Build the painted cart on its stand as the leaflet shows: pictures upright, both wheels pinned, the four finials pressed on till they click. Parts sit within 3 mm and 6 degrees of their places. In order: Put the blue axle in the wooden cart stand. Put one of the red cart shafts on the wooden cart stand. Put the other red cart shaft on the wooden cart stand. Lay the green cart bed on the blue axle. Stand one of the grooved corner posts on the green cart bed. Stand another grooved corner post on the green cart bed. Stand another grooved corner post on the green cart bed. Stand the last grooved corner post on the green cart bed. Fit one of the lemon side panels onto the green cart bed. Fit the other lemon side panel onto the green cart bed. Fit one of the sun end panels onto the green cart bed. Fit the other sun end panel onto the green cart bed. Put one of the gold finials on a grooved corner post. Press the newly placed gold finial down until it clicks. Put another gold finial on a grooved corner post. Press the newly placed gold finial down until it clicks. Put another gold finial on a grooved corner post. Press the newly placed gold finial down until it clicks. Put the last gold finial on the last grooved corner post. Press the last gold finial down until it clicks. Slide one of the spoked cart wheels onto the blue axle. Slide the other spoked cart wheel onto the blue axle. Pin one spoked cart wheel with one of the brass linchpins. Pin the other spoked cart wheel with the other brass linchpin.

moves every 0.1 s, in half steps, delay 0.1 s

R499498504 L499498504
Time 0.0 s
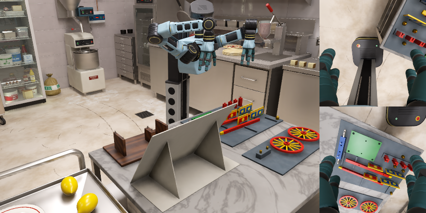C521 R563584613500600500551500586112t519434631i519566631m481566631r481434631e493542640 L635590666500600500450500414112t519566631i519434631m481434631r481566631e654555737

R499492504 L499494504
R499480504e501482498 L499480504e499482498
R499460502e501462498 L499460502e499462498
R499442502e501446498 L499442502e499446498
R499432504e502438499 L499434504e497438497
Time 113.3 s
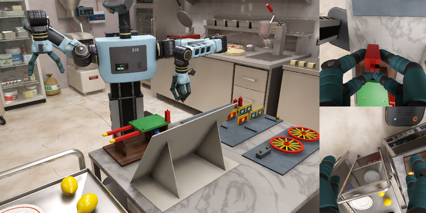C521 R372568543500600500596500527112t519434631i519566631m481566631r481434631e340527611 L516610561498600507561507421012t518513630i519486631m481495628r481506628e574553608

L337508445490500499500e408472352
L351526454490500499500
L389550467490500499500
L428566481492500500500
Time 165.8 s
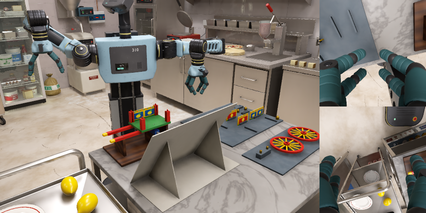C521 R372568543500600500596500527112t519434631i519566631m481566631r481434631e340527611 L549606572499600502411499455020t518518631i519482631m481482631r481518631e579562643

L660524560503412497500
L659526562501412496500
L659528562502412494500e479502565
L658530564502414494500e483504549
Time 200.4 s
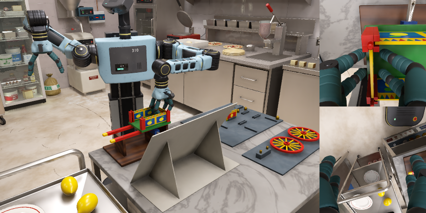C521 R372569543500600500596500527112t519434631i519566631m481566631r481434631e340527611 L499623544499600505417502445020t519518631i519482631m481482631r481518631e562570587

L514416508498484499500
L530396517498476499500
L563400535498466499500
L597420552498458499500
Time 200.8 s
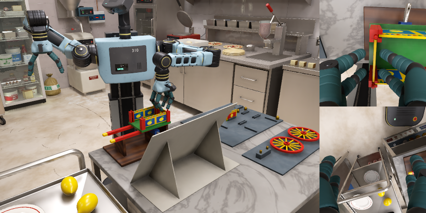C521 R372569543500600500596500527112t519434631i519566631m481566631r481434631e340527611 L501610546498600504422501437020t519518631i519482631m481482631r481518631e564564590

L624454566498452499500
L640486575498446499500
L648508579499442498500
L649522582501440498500
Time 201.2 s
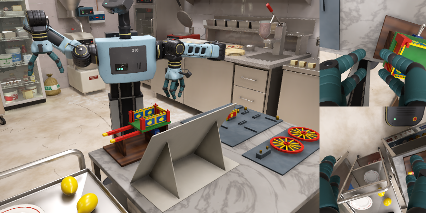C521 R372568543500600500596499527112t519434631i519566631m481566631r481434631e340527611 L519603555497600501440499420020t519518631i519482631m481482631r481518631e576563610

L646528583501436498500
L644532584501434498500
L643536586501432498500
L643538586501432496500
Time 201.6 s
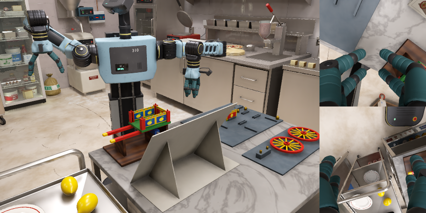C521 R372568543500600500596500527112t519434631i519566631m481566631r481434631e340527611 L542607567497600500471499404020t519518631i519482631m481482631r481518631e579563637

L642542584501432496500
L642544584503430497500e468490622
L642546584503432497500e465496604
L643548582503432497500e464494585
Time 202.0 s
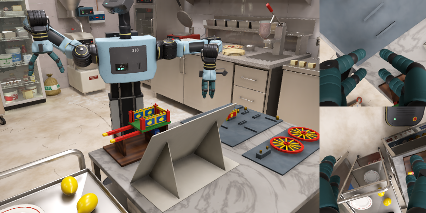C521 R372568543500600500596500527112t519434631i519566631m481566631r481434631e340527611 L564614579498600499507499400020t519518631i519482631m481482631r481518631e575562657

L639554581501434496500e467492568
L637560580501436496500e471492554
L626566573501442496500e481496536
L610574564501448496500
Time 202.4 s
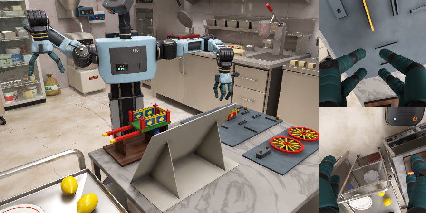C521 R372568543500600500596500527112t519434631i519566631m481566631r481434631e340528611 L585622591498600499540500409020t519518631i519482631m481482631r481518631e571561666

L581580549501460496500
L552584534501470496500
L528564519501482496500
L512538510
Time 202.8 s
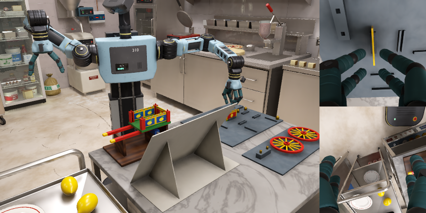C521 R372568543500600500596500527112t519434631i519566631m481566631r481434631e340527611 L598634598499600500559500419020t519518631i519482631m481482631r481518631e571561666

L505516506501496498500
hold
hold
hold
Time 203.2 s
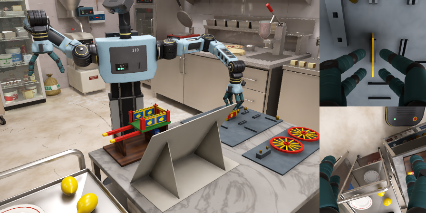C521 R372568543500600500596500527112t519434631i519566631m481566631r481434631e340527611 L599638599500600500561500421020t519518631i519482631m481482631r481518631e571561666

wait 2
L498500499
L496500499
hold
L496498499
hold
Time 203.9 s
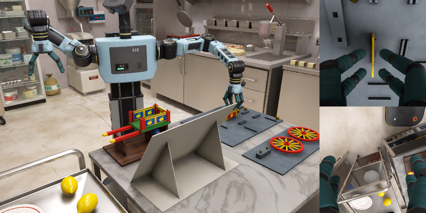C521 R372568543500600500596500527112t519434631i519566631m481566631r481434631e340527611 L599638599500600500561500421020t519518631i519482631m481482631r481518631e571561666

hold
hold
L500516500
L501534502
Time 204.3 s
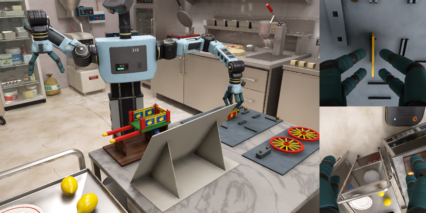C521 R372568543500600500596500527112t519434631i519566631m481566631r481434631e340527611 L599638598500600500561500421020t519518631i519482631m481482631r481518631e571561666

L501550502
L501554502
L500546500
L499534502
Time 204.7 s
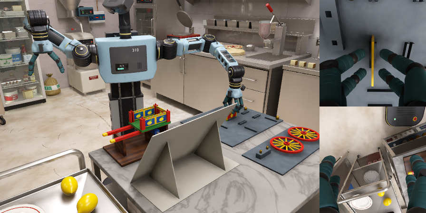C521 R372568543500600500596500527112t519434631i519566631m481566631r481434631e340527611 L599646598500600500561501421020t519518631i519482631m481482631r481518631e572561663

L499520502
hold
hold
hold
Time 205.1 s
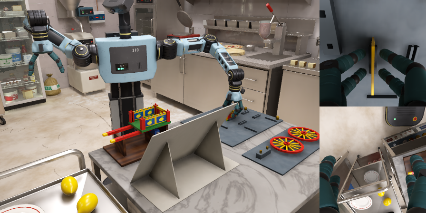C521 R372568543500600500596500527112t519434631i519566631m481566631r481434631e340527611 L599649599500600500561500421020t519518631i519482631m481482631r481518631e573561662

hold
Lt500495500i500506500m500506500r500496501
hold
Lt500495500m500506500r500496500
Lt500495500i500506500m500506500r500494500
Lt500495500i500506500m500506500r500494500
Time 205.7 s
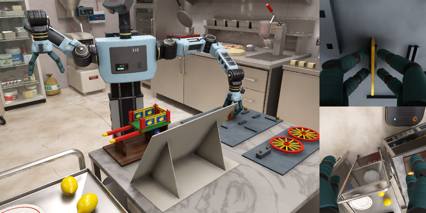C521 R372568543500600500596500527112t519434631i519566631m481566631r481434631e340527611 L599649599500600500561500421010t519513631i519487631m481487631r481514631e573561663

Lt500495500m500506500
Lt500495500i500506500m500506500r500494500
Lt500499500i500501500m500501500r500494500
Lt500492496i500512494m500512494r500488494
